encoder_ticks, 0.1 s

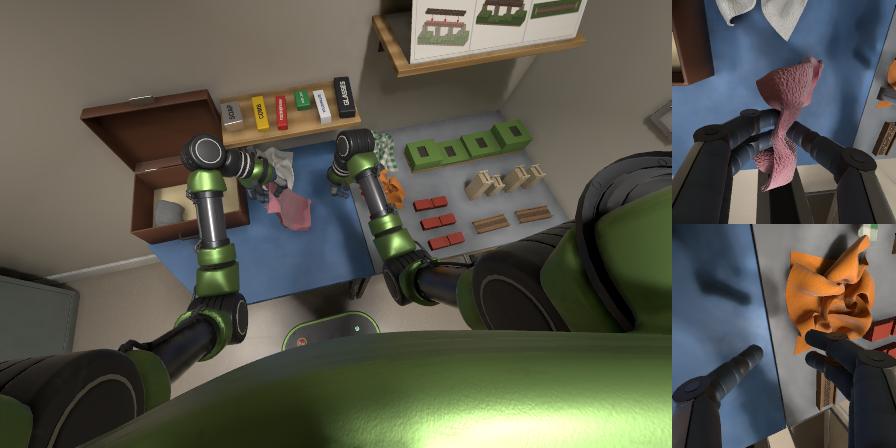R joints -6 11 95 20 -102 104, 528 -182 90, -1 -35 -94, -4 -94 35, 40, tips 0 -29 146, 12 28 147, -12 28 147. L joints -7 13 106 50 -105 114, 517 64 192, 2 -15 -99, -5 -99 15, 3, tips 0 10 142, 12 -10 144, -12 -11 144. Torso joints 686. Base. Camera 92 -14 869, 40 -10 -91, -24 -97 0
1975,2175,3127,2274,888,3226,40,0,-29,146,12,28,147,-12,28,147,1968,2192,3258,2622,857,3341,3,0,10,142,12,-10,144,-12,-11,144,686,0,0,2048

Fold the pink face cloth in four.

1975,2175,3127,2274,888,3226,40,0,-29,146,12,29,147,-12,28,147,1981,2199,3295,2637,842,3366,0,0,-10,131,12,5,137,-12,6,137,686,0,0,2048
